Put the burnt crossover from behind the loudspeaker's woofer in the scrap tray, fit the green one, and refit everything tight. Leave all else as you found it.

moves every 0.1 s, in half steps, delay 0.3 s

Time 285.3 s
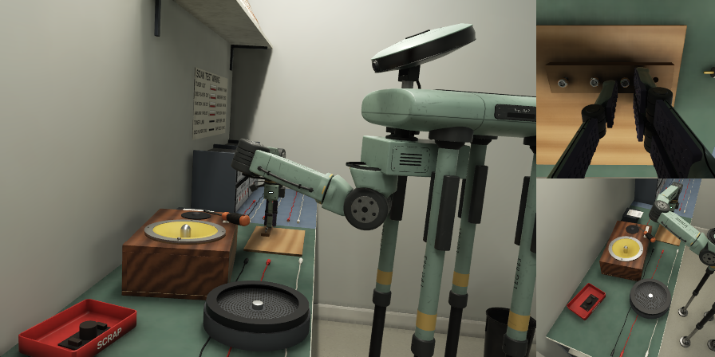C508 R506603662500600499511501599015e488534574

hold
hold
hold
hold
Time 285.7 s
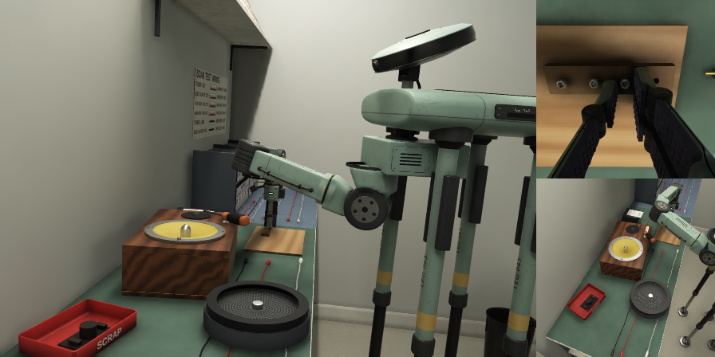C508 R506603662500600499511501599012e488534574

hold
R500478500500500500497
R499452498500498500500
R493418488500494500500
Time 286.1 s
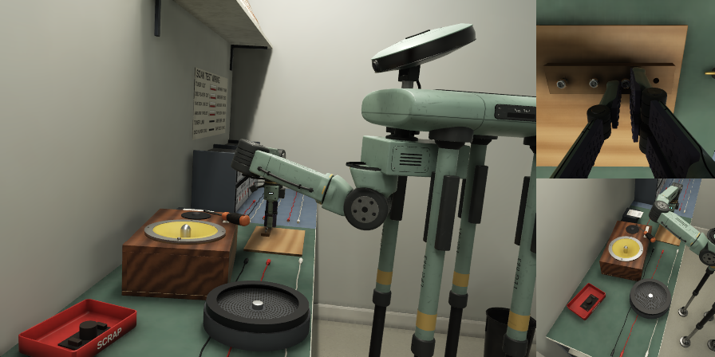C508 R506603662500600500511501599008e488534574

R483404472500488500500
R460414441500474500500
R441442412500460500500e473488410
R427458393498452499500e467502392
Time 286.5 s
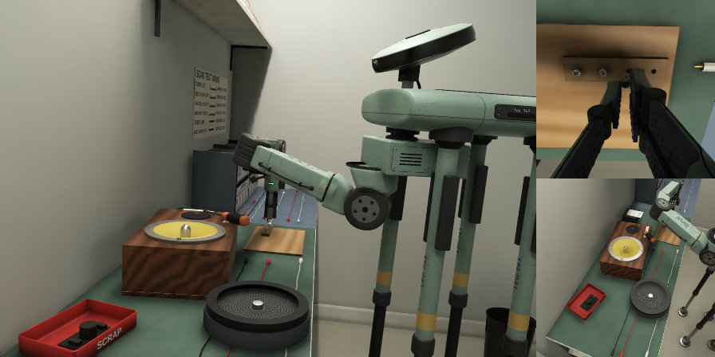C508 R504589660499600500506500600007e489526571

R423462386498448499500
R426462389498450499500
R428464391498450499500
R428466391498450499500e503490397
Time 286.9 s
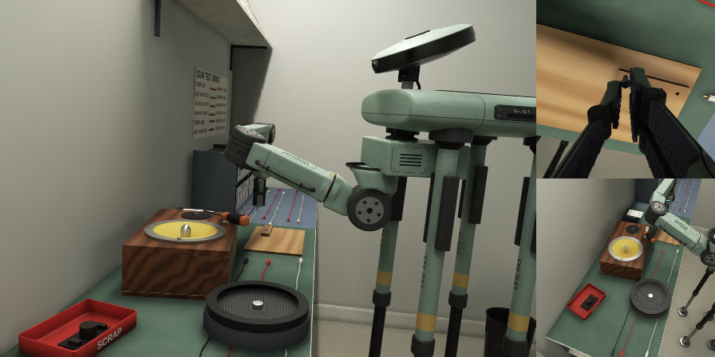C508 R491578640499600500476500597007e484523550

R426468389498450499500e500512401
R425476386500448500500e504516402
R425486388500448500500
R423492386498448499500
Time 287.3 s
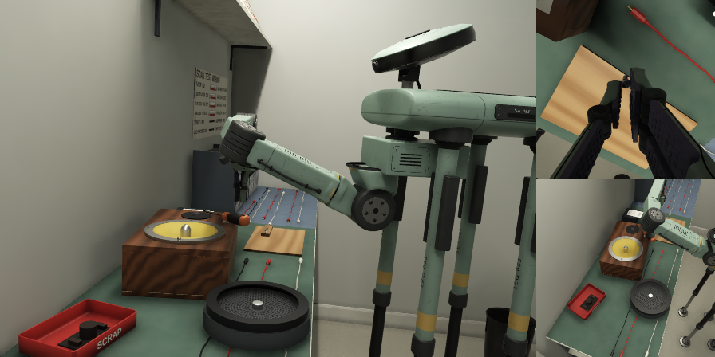C508 R477571617500600500443500582007e484521528

R423494386498448499500
R424498384498448499500
R424498384498448499500
R425498388498448499500
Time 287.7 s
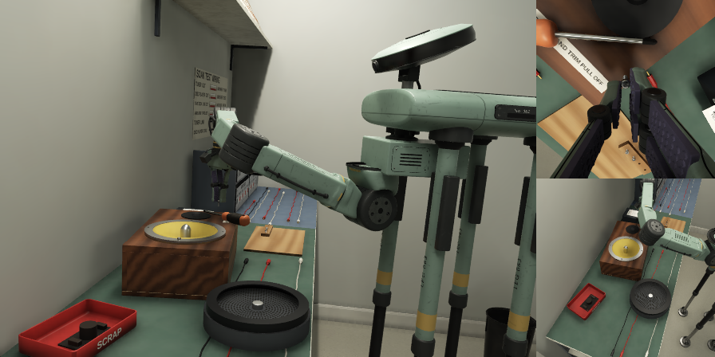C508 R461568594500600500417500556007e489521509

R425498388499448502500e525504447
R425498388499450502500
R425498386500450500500
R425498388498450499500
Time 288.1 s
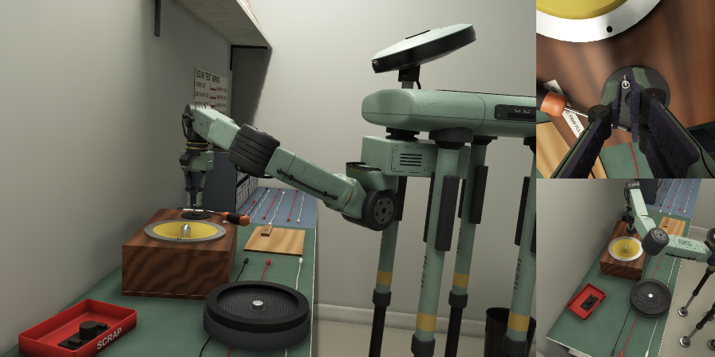C508 R446568570501600500402501522007e494521496

R429498394498452501500
R444498415498460501500
R459498437499470502500
R478500467499484502500
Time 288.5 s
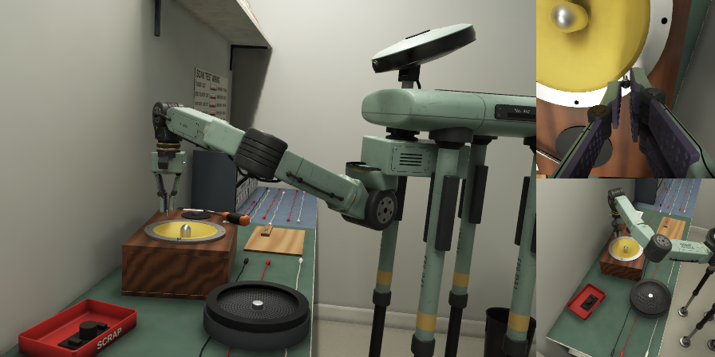C508 R431567547501600500401501487007e498522490

hold
hold
hold
R500514500
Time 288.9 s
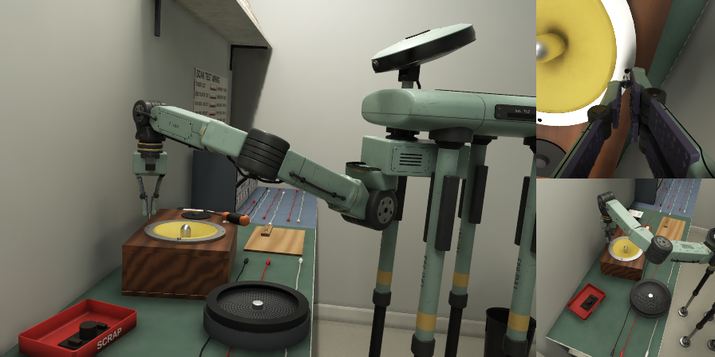C508 R426567539501600500404500473007e499522488

R498530499
R498534499
R499524502
R502512501
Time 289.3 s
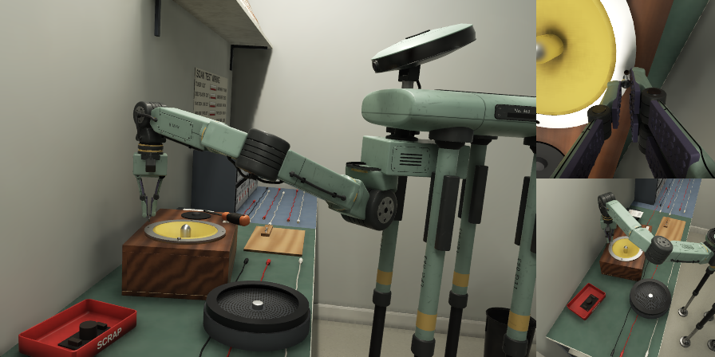C508 R426570539500600500404500473007e499523488

hold
hold
hold
R499506502
